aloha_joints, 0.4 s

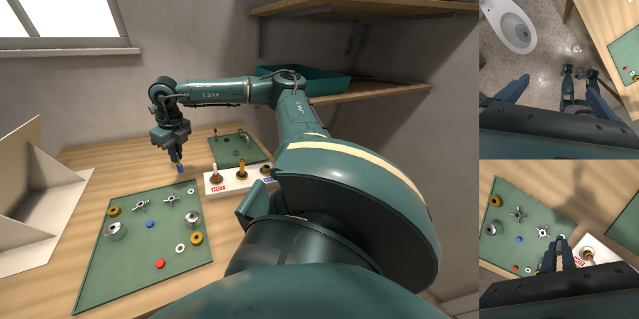R joints 113 67 -108 106 -85 84 36, 458 -337 989, 14 1 -99, 4 -100 0, 11. L joints -5 125 38 118 -45 96 -136, 307 281 1163, 0 0 -100, 0 -100 0, 110. Torso joints 364. Base. Head -61 38. Camera 72 -75 1304, 39 -69 -61, -87 -49 0
[-0.096, 2.178, 0.656, 2.053, -0.789, 1.682, -2.375, 1.00, 1.976, 1.172, -1.885, 1.857, -1.490, 1.468, 0.626, 0.10, 0.364, 0.000, 0.000, 0.000, -1.056, 0.661]

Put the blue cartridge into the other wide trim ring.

[-0.095, 2.178, 0.656, 2.054, -0.789, 1.682, -2.375, 1.00, 2.068, 1.483, -1.827, 2.015, -1.514, 1.650, 0.611, 0.00, 0.364, 0.000, 0.000, 0.000, -1.055, 0.661]
